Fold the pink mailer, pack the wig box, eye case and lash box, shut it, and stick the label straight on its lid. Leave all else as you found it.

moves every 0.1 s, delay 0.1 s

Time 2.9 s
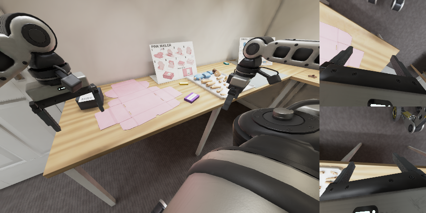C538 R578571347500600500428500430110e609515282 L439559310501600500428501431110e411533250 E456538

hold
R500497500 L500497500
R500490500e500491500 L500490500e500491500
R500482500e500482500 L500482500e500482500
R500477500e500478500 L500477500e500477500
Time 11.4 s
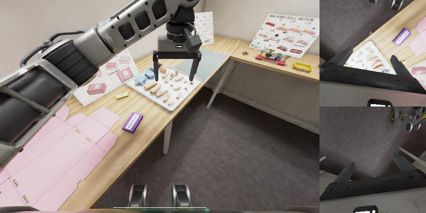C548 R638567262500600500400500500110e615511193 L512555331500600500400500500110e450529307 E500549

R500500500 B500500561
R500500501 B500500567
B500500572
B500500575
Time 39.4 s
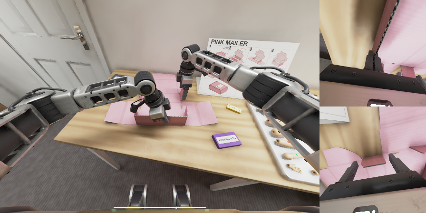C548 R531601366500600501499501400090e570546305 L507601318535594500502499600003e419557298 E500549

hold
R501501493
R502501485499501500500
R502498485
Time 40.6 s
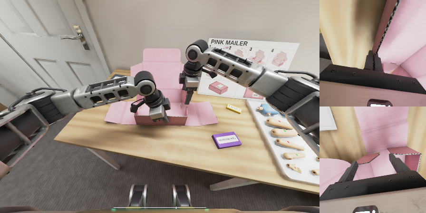C548 R532592349500600503498503400091e585546300 L507601318536593500502499600003e419557298 E500549

R500508478496500500489e509502495
R498510481
R497512484497500500493
R498513491 L499512500
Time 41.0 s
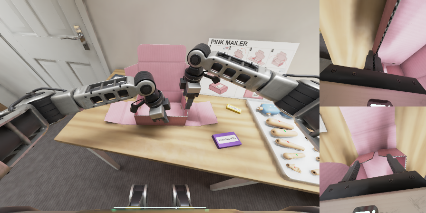C548 R531593340500600502498502400072e589547298 L507601318536593500502499600003e419557298 E500549

R498514496497499500497 L499510500
R498514496 L499507500
L500505499
hold
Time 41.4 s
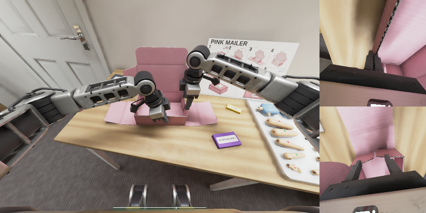C548 R530593339500600502499502400067e589548298 L507601318536593500502499600003e419557298 E500549

hold
L500501501500500500500
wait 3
L500501501500500500537
hold
hold
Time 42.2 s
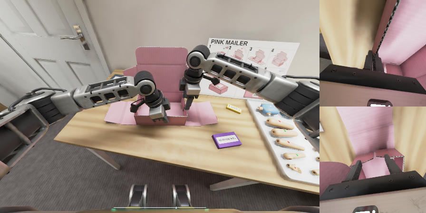C548 R530593339500600502499502400067e589548297 L507601318535593500502499600020e419557298 E500549

hold
L497493500499499501500
L491475499
L482463500498496500460
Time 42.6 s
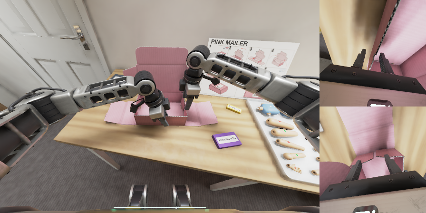C548 R530593339500600502499502400067e589548297 L506600318535594500501500600040e419556298 E500549

L469467503495488500500
L458477506491481499500
L452486508489477499500
L449493509488474499500
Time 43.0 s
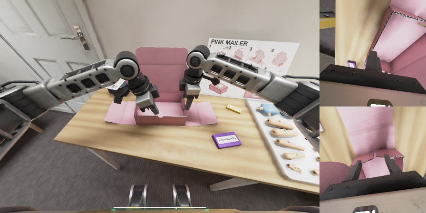C548 R530593339499600502499502400067e589548297 L494586319535593499484507599000e408550296 E500549

L449496510487473498500
L449496510487473498500
L449495511487473499500e470488474
L450496511487473499500e474488475
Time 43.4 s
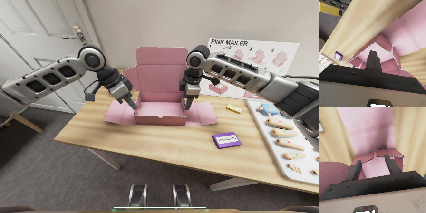C548 R530593339500600502499502400067e589548297 L471583323539592497448525582000e393548284 E500549

L453499512488473499500
L457504512488473499500
L460508513488473499500
L463510513488473499500
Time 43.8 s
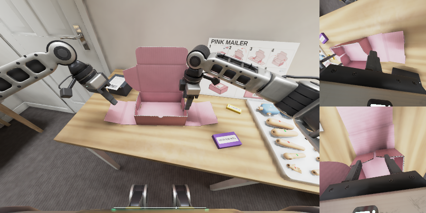C548 R530593339499600502499502400067e589547298 L450582327542591496421538548000e383544274 E500549

L465512514488473499500
L466514514487473498500
L466514514488473498500
L469520513489476498500
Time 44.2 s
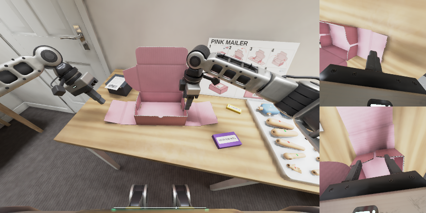C548 R530593339499600502499502400067e589547297 L435587333546589497411546504000e380544269 E500549

L478534509492484498500
L488538505496491497500
L495523502
L499507501
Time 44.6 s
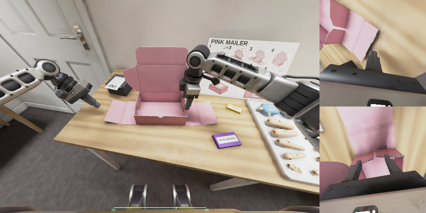C548 R530593339499600502499502400067e589547297 L425599337550587499416548475000e380547268 E500549

hold
hold
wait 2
L501500502
hold
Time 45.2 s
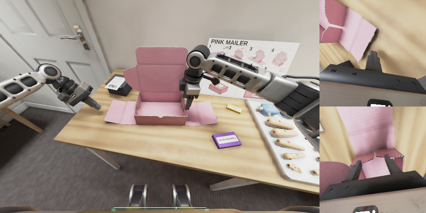C548 R530593339499600502499502400067e589547298 L424601337550587500416548475000e380548267 E500549

hold
hold
L506516503500500499500
L512529504500501498500
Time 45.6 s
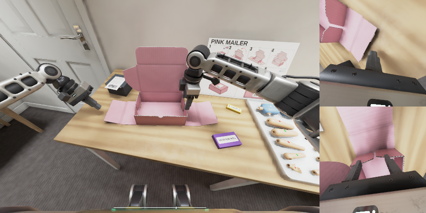C548 R530593339499600502499502400067e589548298 L425601337550586500416549475000e380548268 E500549

L513524502499501498500e506507506
L511510501500500498500
L511502501500500498500
L511499500500500497500
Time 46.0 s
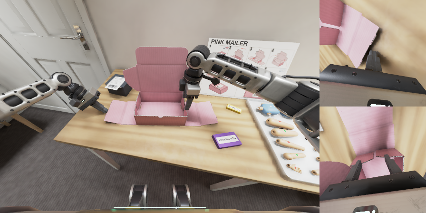C548 R530593339499600502499502400067e589548298 L430609338553585499418551476000e383551270 E500549

L513488501500500494500
L517478500500500490500
L525472500500500487500
L529471500499500487520
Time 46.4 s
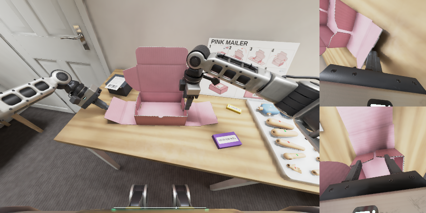C548 R530593339499600502499502400066e589548298 L436603338562578499424560476000e383551270 E500549

L532470501499500487500
L535471501500500488530
L539478501501501489500
L543487500503503490511
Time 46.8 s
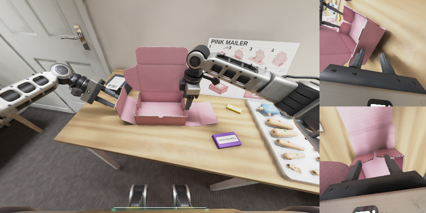C548 R530593339499600502499502400067e589547298 L451590338575566499436573476045e384552271 E500549

L544496500505504491500
L542503500506505493500e512511510
L536509499507505497500
L527513499507505502500
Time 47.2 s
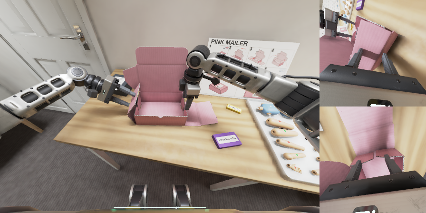C548 R530593339499600502499502400067e589547298 L469588337583556499444582486056e388557275 E500549

L516512501507503509500
L507508503507501515500
L503505503507500518500
L503505503506500519500
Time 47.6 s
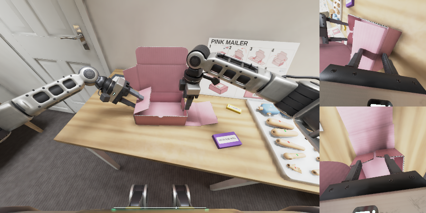C548 R530593339499600502499502400067e589547298 L475591338573568503432573497056e391557279 E500549

L503506504505500519500
L503506504505499518500
L502507504505499518500
L501508504505499519500
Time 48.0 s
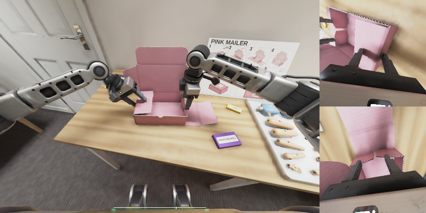C548 R530593339499600502499502400067e589547298 L476593338553585509415553502056e394552284 E500549

L501509503505498519500
L502509503504498519500
R500514497498500499500 L502509504504498519500
L501509504505498518500e521490517
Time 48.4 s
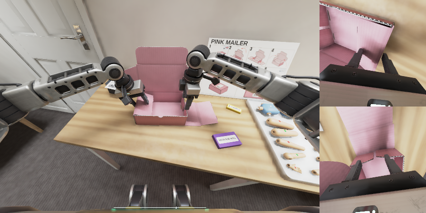C548 R530593339499600502499502400066e589547298 L477597339527595516404527502056e401549291 E500549

L500511504505499518500e521493515
L500513504505500517500e522498513
L497513503503500511500
L494512502501499504486
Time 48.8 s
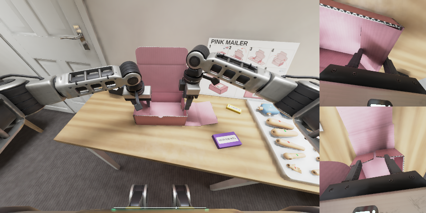C548 R530593339500600501498501400066e589548298 L477601341502597524400501502056e410546298 E500549

L492512501
L493513501500500500482
L496512501
L498511501
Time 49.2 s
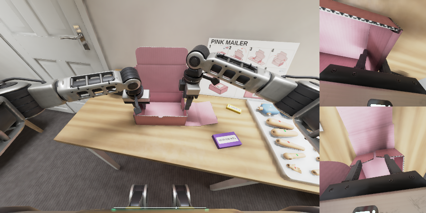C548 R530593339500600502498502400066e589548298 L474606341500597525400500502031e409548297 E500549

L496507501
L493504501499500500485
L491503501
L492503501500500502490
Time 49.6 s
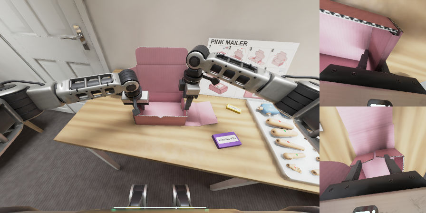C548 R530593339500600502498502400066e589548298 L473607341503597524400502502022e408549296 E500549

L494504501500500503490
L495504501499500503491
L497504501499500502492
L497504501500499502493
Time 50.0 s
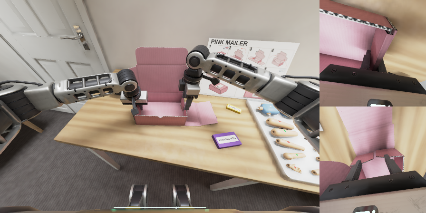C548 R530593339500600502498502400066e589548298 L472607341502597524400501502010e407549296 E500549

L499504501500500501495
L500504501500500501495
L500504500499500501495
hold
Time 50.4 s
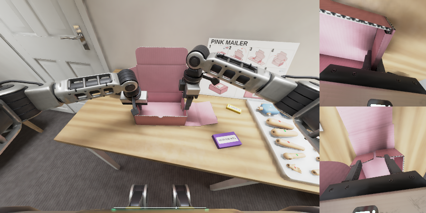C548 R530593339500600502498502400066e589548298 L472607341501597525400500502009e407549296 E500549

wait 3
L500504504507500500508
L500504507515500500500
L500504509520500500508
L500503508518500500500
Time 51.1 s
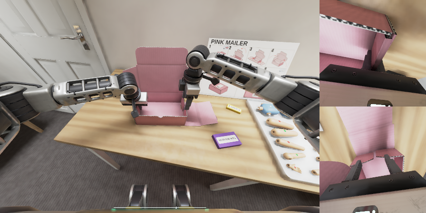C548 R530593339500600502498501400066e589548298 L472607342501594534400500502010e406549295 E500549

L500505505513500499500
L500508503508500499500e498503497
L500512501
L500515500
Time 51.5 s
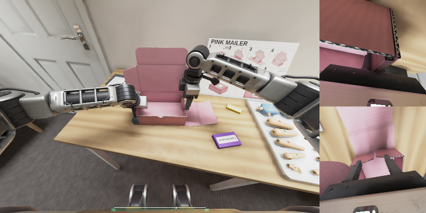C548 R530593339500600502498502400066e589548298 L472607345502586552400501502010e404551293 E500549

L500517500
L500519500
hold
L499517500502500500508
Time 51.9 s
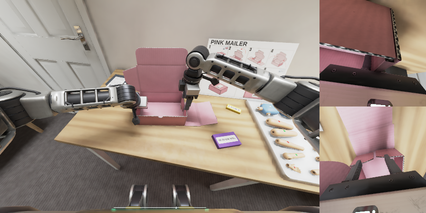C548 R530594339500600502498502400066e589548298 L472608345501586552400500502010e404551293 E500549

L499508500
L500500500
L500498500
R501513498
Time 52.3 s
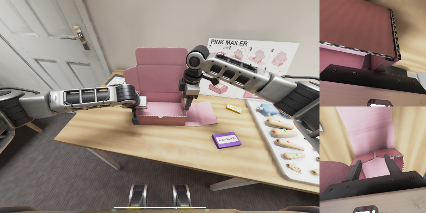C548 R530593339500600501499501400066e589548298 L472607344501586551400500502010e404551293 E500549

hold
hold
hold
hold
R504495494497505500460
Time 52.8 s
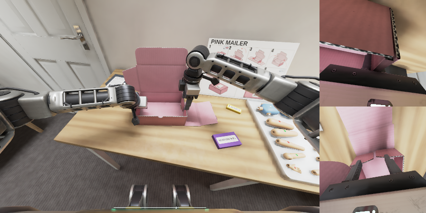C548 R530593339500600501499501400066e589548298 L472607344501585552400500502010e404551292 E500549

R507479490496510502460
R510475494496517504460
R514484497494524504474
R516492499493527505500
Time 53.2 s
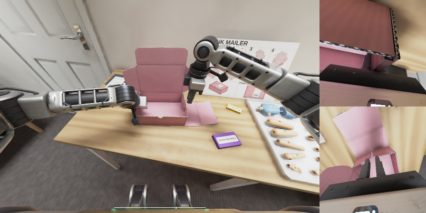C548 R534586336495600496479495402002e592546296 L472607344501585552400500502010e403551292 E500549

R516495500493528505500
R517496501493528505500
R517496500493527506500
R518497500493527506500
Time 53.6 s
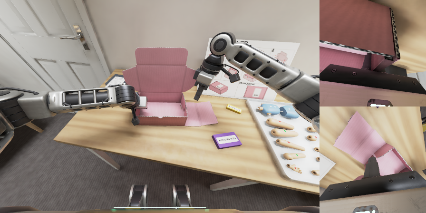C548 R541583336484598490442482421000e598546292 L472607344501585552400500502010e403551292 E500549

R519499500493527505500
R521501500493527505500
R524502500493527505500
R528506500494527505500e521499478
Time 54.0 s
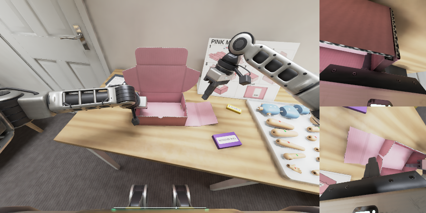C548 R550583336472595488417470453000e605547286 L472607344501585552400500502010e403551292 E500549

R530510499494527505500
R532511499493527506500
R534512499493527506500
R535513499493527505500
